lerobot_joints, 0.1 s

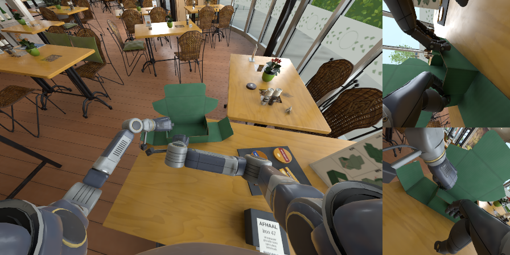R joints 7 40 -80 98 -1 -95 77, 432 47 71, 8 0 -100, 100 -4 8, 73, tips 15 3 124, 21 91 125, 4 92 126, -12 91 122, -27 93 108. L joints 45 39 -68 79 67 -49 -92, 591 115 59, 64 -3 -77, 0 100 -4, 0, tips 14 -45 123, 21 -58 126, 4 -58 128, -10 -37 115, -27 -50 109. Torso joints 581. Base. Head -3 52. Camera 108 -3 656, 62 -3 -78, -5 -100 0
{"right_j1.pos": 6.5, "right_j2.pos": 40.1, "right_j3.pos": -80.1, "right_j4.pos": 97.8, "right_j5.pos": -1.3, "right_j6.pos": -94.7, "right_j7.pos": 77.1, "right_grip.pos": 76, "right_thumb_x.pos": 15.1, "right_thumb_y.pos": 3.3, "right_thumb_z.pos": 124.0, "right_index_x.pos": 21.2, "right_index_y.pos": 90.9, "right_index_z.pos": 125.1, "right_middle_x.pos": 3.7, "right_middle_y.pos": 91.9, "right_middle_z.pos": 125.9, "right_ring_x.pos": -12.3, "right_ring_y.pos": 91.0, "right_ring_z.pos": 121.6, "right_little_x.pos": -27.4, "right_little_y.pos": 93.0, "right_little_z.pos": 107.8, "left_j1.pos": 45.3, "left_j2.pos": 38.9, "left_j3.pos": -68.4, "left_j4.pos": 79.3, "left_j5.pos": 67.4, "left_j6.pos": -49.3, "left_j7.pos": -92.5, "left_grip.pos": 0, "left_thumb_x.pos": 13.6, "left_thumb_y.pos": -44.5, "left_thumb_z.pos": 123.2, "left_index_x.pos": 20.9, "left_index_y.pos": -57.9, "left_index_z.pos": 126.2, "left_middle_x.pos": 4.2, "left_middle_y.pos": -57.5, "left_middle_z.pos": 127.9, "left_ring_x.pos": -10.1, "left_ring_y.pos": -36.8, "left_ring_z.pos": 115.1, "left_little_x.pos": -27.4, "left_little_y.pos": -50.4, "left_little_z.pos": 109.4, "t1.pos": 580.7, "forward.pos": 0.0, "left.pos": 0.0, "turn_left.pos": 0.0, "pan.pos": -2.9, "tilt.pos": 51.6}

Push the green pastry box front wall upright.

{"right_j1.pos": 6.8, "right_j2.pos": 40.0, "right_j3.pos": -80.2, "right_j4.pos": 98.4, "right_j5.pos": -1.2, "right_j6.pos": -95.1, "right_j7.pos": 76.9, "right_grip.pos": 69, "right_thumb_x.pos": 15.1, "right_thumb_y.pos": 10.3, "right_thumb_z.pos": 124.0, "right_index_x.pos": 21.2, "right_index_y.pos": 84.9, "right_index_z.pos": 125.1, "right_middle_x.pos": 4.2, "right_middle_y.pos": 88.4, "right_middle_z.pos": 125.4, "right_ring_x.pos": -12.4, "right_ring_y.pos": 86.0, "right_ring_z.pos": 121.6, "right_little_x.pos": -27.4, "right_little_y.pos": 88.0, "right_little_z.pos": 108.3, "left_j1.pos": 45.0, "left_j2.pos": 39.1, "left_j3.pos": -68.7, "left_j4.pos": 78.8, "left_j5.pos": 67.3, "left_j6.pos": -49.7, "left_j7.pos": -92.3, "left_grip.pos": 0, "left_thumb_x.pos": 15.6, "left_thumb_y.pos": -53.6, "left_thumb_z.pos": 120.1, "left_index_x.pos": 20.8, "left_index_y.pos": -48.8, "left_index_z.pos": 123.2, "left_middle_x.pos": 4.6, "left_middle_y.pos": -47.9, "left_middle_z.pos": 123.6, "left_ring_x.pos": -12.1, "left_ring_y.pos": -46.8, "left_ring_z.pos": 121.0, "left_little_x.pos": -27.4, "left_little_y.pos": -50.3, "left_little_z.pos": 109.4, "t1.pos": 580.7, "forward.pos": -0.1, "left.pos": 0.0, "turn_left.pos": 0.0, "pan.pos": -2.8, "tilt.pos": 51.5}
